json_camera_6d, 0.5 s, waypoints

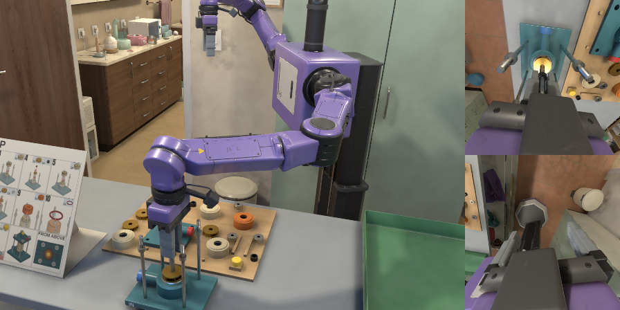R -86 -379 1515, -3 91 41, -17 -41 90, 94. L -130 198 891, -2 91 41, 35 -38 86, 18. Base. Camera 676, 3 -91 -41
{"right": {"position": [-0.086, -0.379, 1.515], "rotation": [-0.984, 0.049, -0.170, -0.175, -0.407, 0.896], "gripper": 0.094}, "left": {"position": [-0.130, 0.198, 0.891], "rotation": [-0.938, -0.163, 0.307, 0.347, -0.378, 0.859], "gripper": 0.018}, "base": [0.000, 0.000, 0.000]}

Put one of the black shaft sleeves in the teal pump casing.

{"right": {"position": [-0.086, -0.379, 1.516], "rotation": [-0.984, 0.049, -0.170, -0.175, -0.407, 0.897], "gripper": 0.094}, "left": {"position": [-0.131, 0.229, 0.905], "rotation": [-0.938, -0.165, 0.306, 0.347, -0.377, 0.859], "gripper": 0.012}, "base": [0.000, 0.000, 0.000]}
